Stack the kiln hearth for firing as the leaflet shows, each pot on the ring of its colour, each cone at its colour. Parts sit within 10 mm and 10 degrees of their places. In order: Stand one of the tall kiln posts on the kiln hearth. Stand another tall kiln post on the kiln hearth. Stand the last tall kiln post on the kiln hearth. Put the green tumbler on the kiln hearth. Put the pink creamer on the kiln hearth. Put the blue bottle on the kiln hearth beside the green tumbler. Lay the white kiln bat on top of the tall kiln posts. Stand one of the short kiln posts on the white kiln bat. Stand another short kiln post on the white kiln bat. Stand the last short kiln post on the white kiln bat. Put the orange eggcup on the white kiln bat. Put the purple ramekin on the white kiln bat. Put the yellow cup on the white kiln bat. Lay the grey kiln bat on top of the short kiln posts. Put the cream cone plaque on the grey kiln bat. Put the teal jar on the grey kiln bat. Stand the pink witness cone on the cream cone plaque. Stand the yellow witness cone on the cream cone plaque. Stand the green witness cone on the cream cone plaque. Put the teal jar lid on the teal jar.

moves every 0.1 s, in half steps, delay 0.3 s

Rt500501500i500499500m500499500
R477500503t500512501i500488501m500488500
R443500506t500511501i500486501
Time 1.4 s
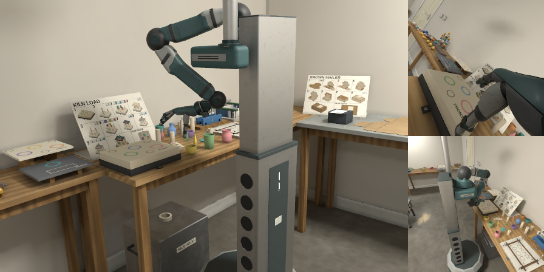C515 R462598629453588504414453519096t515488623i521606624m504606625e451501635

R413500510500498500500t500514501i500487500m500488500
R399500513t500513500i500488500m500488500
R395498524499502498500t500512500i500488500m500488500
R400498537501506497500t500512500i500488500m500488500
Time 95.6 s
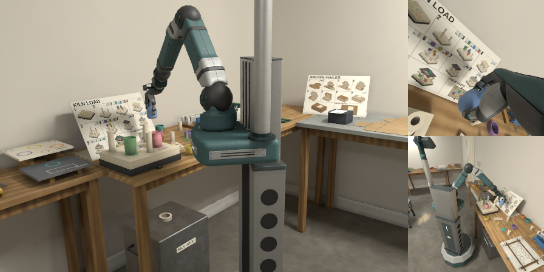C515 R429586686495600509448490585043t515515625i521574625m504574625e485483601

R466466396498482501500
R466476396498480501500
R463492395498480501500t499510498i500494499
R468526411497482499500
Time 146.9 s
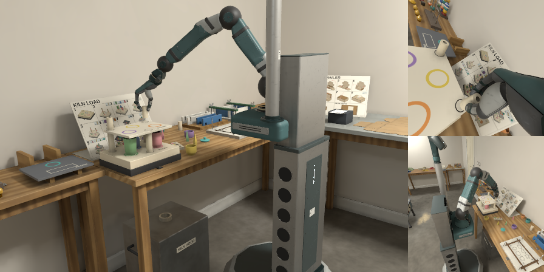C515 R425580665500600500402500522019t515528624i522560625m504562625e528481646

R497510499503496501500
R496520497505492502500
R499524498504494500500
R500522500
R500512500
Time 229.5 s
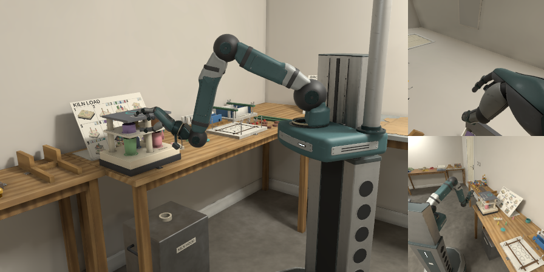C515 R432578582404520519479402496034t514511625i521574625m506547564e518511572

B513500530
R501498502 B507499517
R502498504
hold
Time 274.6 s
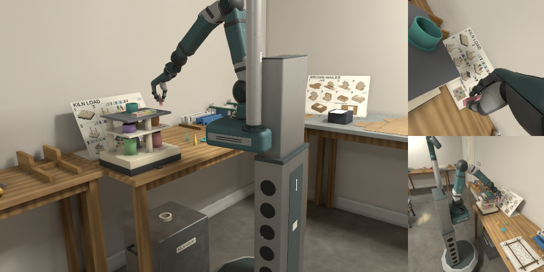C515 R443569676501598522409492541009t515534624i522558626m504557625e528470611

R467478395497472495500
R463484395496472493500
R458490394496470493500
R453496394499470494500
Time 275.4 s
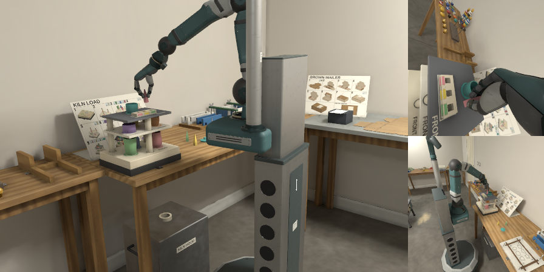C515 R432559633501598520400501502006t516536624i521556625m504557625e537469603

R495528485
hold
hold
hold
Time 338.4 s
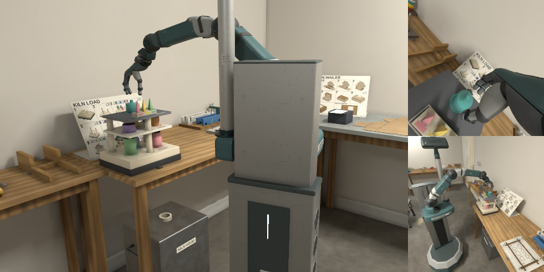C515 R422555637500600500417500556061t515509625i522586626m504584626e521492574

R581452448
R566460458
R547472469
R523486484
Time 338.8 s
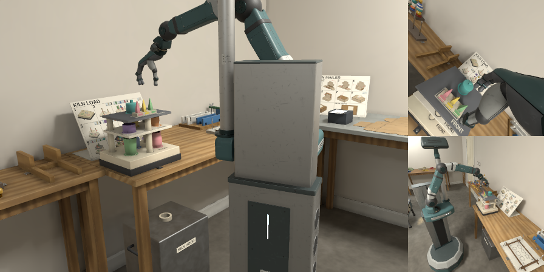C515 R441544625499600501417499556070t515504624i522589625m504589626e539477562

hold
R500500500
hold
hold
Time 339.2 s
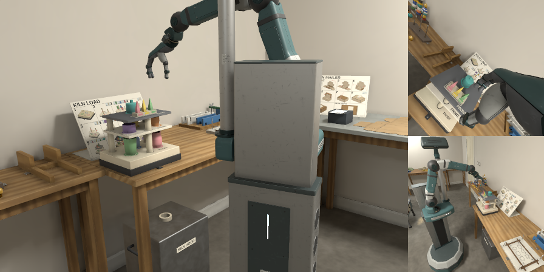C515 R451537618500600501417499556070t515504624i522589625m504589626e550472555

hold
hold
hold
hold
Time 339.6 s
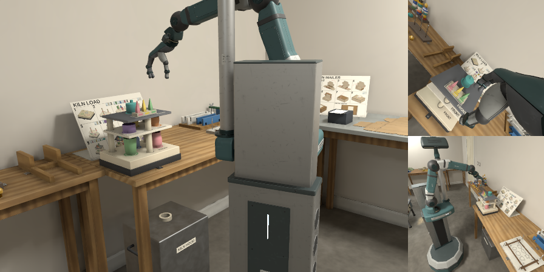C515 R451537618500600500417500556070t515504624i522589625m504589626e549472555

hold
hold
hold
hold
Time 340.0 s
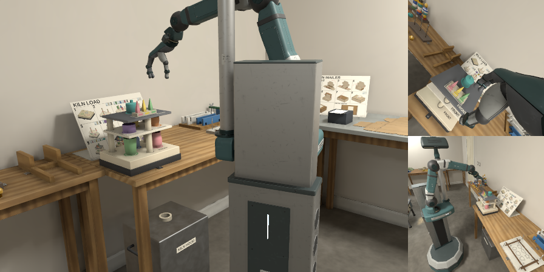C515 R451537618500600500417500556070t515504624i522589625m504589626e549472555

hold
hold
hold
hold
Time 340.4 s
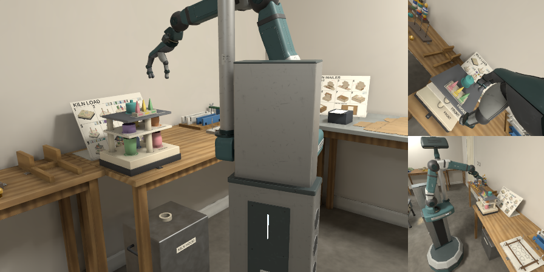C515 R451537618500600500417500556070t515504624i522589625m504589626e549472555

done
